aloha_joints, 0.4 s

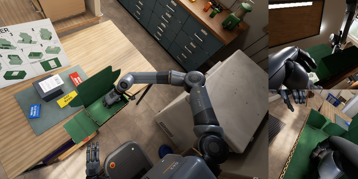R joints 73 57 -96 86 -56 43 119, 513 -79 820, -6 -11 -99, 9 99 -11, 38, tips 17 18 123, 26 72 124, 6 73 123, -15 75 121. L joints -43 20 -25 105 -12 51 12, 346 137 804, 83 -47 -31, -27 15 -95, 44, tips 17 -16 124, 26 -77 125, 6 -77 125, -15 -77 121. Torso joints 626. Base. Camera 310 90 1645, 23 -38 -89, -57 -80 20
[-0.748, 0.343, -0.429, 1.840, -0.203, 0.895, 0.211, 0.46, 0.017, -0.016, 0.124, 0.026, -0.077, 0.125, 0.006, -0.077, 0.125, -0.015, -0.077, 0.121, 1.277, 0.993, -1.669, 1.496, -0.985, 0.749, 2.069, 0.39, 0.017, 0.018, 0.123, 0.026, 0.072, 0.124, 0.006, 0.073, 0.123, -0.015, 0.075, 0.121, 0.626, 0.000, 0.000, 0.000]

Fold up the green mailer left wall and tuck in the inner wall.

[-0.740, 0.344, -0.427, 1.839, -0.201, 0.885, 0.217, 0.46, 0.017, -0.016, 0.124, 0.026, -0.077, 0.124, 0.006, -0.078, 0.125, -0.015, -0.077, 0.121, 1.274, 0.978, -1.680, 1.474, -0.990, 0.755, 2.070, 0.47, 0.017, 0.018, 0.124, 0.027, 0.080, 0.126, 0.006, 0.079, 0.126, -0.015, 0.075, 0.121, 0.625, 0.000, 0.000, 0.000]
